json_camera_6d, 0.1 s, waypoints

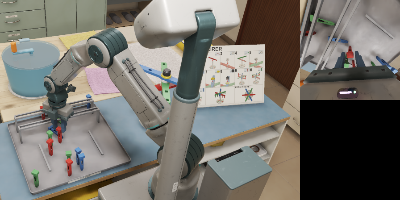R -365 110 1438, -10 78 61, 91 32 -26, 31. Base. Camera 1901, 10 -79 -60
{"arm": {"position": [-0.365, 0.110, 1.438], "rotation": [0.400, -0.531, 0.747, 0.911, 0.321, -0.260], "gripper": 0.031}, "base": [0.000, 0.000, 0.000]}

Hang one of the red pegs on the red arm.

{"arm": {"position": [-0.365, 0.110, 1.438], "rotation": [0.400, -0.531, 0.747, 0.911, 0.322, -0.260], "gripper": 0.000}, "base": [0.000, 0.000, -0.001]}
